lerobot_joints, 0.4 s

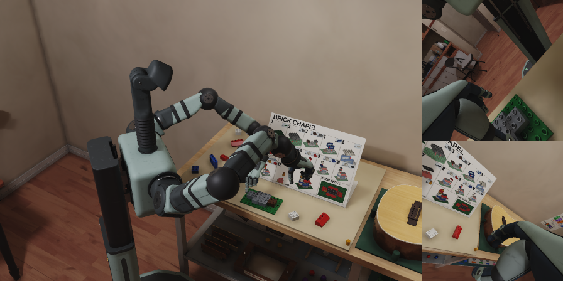R joints 157 45 45 102 62 -17 -40, 513 -271 333, -1 0 -100, 100 8 -1, 45, tips 12 10 104, 19 68 105, 5 68 105, -8 34 55. L joints 114 3 34 73 2 -66 -124, 473 15 86, 0 0 -100, 77 64 0, 59, tips 12 11 103, 13 -86 105, 5 -36 66, -9 -34 56. Torso joints 697. Base. Camera -155 -1275 1335, 27 77 -58, 94 -34 -2
{"right_j1.pos": 156.9, "right_j2.pos": 44.8, "right_j3.pos": 45.4, "right_j4.pos": 102.4, "right_j5.pos": 61.6, "right_j6.pos": -17.3, "right_j7.pos": -40.5, "right_grip.pos": 56, "right_thumb_x.pos": 12.4, "right_thumb_y.pos": 10.4, "right_thumb_z.pos": 104.0, "right_index_x.pos": 19.5, "right_index_y.pos": 68.1, "right_index_z.pos": 105.3, "right_middle_x.pos": 4.9, "right_middle_y.pos": 68.1, "right_middle_z.pos": 105.2, "right_ring_x.pos": -8.4, "right_ring_y.pos": 33.5, "right_ring_z.pos": 54.9, "left_j1.pos": 113.6, "left_j2.pos": 2.8, "left_j3.pos": 33.7, "left_j4.pos": 73.2, "left_j5.pos": 2.2, "left_j6.pos": -66.2, "left_j7.pos": -123.9, "left_grip.pos": 73, "left_thumb_x.pos": 12.4, "left_thumb_y.pos": 10.6, "left_thumb_z.pos": 103.1, "left_index_x.pos": 12.5, "left_index_y.pos": -85.9, "left_index_z.pos": 104.8, "left_middle_x.pos": 4.9, "left_middle_y.pos": -36.1, "left_middle_z.pos": 66.1, "left_ring_x.pos": -8.6, "left_ring_y.pos": -33.6, "left_ring_z.pos": 55.5, "t1.pos": 697.3, "forward.pos": 0.0, "left.pos": 0.0, "turn_left.pos": 0.0}

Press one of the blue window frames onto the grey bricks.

{"right_j1.pos": 156.9, "right_j2.pos": 44.7, "right_j3.pos": 45.4, "right_j4.pos": 102.5, "right_j5.pos": 61.7, "right_j6.pos": -17.3, "right_j7.pos": -40.3, "right_grip.pos": 56, "right_thumb_x.pos": 12.4, "right_thumb_y.pos": 10.5, "right_thumb_z.pos": 104.0, "right_index_x.pos": 19.4, "right_index_y.pos": 68.9, "right_index_z.pos": 105.3, "right_middle_x.pos": 4.8, "right_middle_y.pos": 68.8, "right_middle_z.pos": 105.1, "right_ring_x.pos": -8.4, "right_ring_y.pos": 33.5, "right_ring_z.pos": 54.3, "left_j1.pos": 114.7, "left_j2.pos": 5.7, "left_j3.pos": 33.1, "left_j4.pos": 76.3, "left_j5.pos": 2.5, "left_j6.pos": -64.7, "left_j7.pos": -122.9, "left_grip.pos": 65, "left_thumb_x.pos": 12.4, "left_thumb_y.pos": 5.7, "left_thumb_z.pos": 104.1, "left_index_x.pos": 12.8, "left_index_y.pos": -84.5, "left_index_z.pos": 104.9, "left_middle_x.pos": 5.0, "left_middle_y.pos": -36.6, "left_middle_z.pos": 62.8, "left_ring_x.pos": -8.6, "left_ring_y.pos": -33.6, "left_ring_z.pos": 55.6, "t1.pos": 697.3, "forward.pos": 0.0, "left.pos": 0.0, "turn_left.pos": 0.0}
